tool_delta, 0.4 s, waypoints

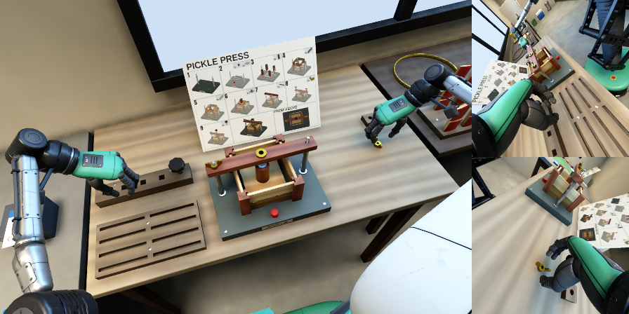R 392 754 594, 1 100 0, -99 0 -17, 44, tips 15 18 125, 24 77 125, 7 77 125, -10 40 66, -21 39 59. L -336 599 349, 0 100 0, -98 0 -22, 19, tips 15 -30 125, 24 -64 125, 7 -64 125, -9 -40 66, -22 -39 59. Base. Camera 796, -8 81 58, 100 10 0

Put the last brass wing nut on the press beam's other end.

R498502532500500500499t500500500r500500499l500500499 L500500500500500500499t500500499i500500500m500500500r500500500l500500500 B500500500
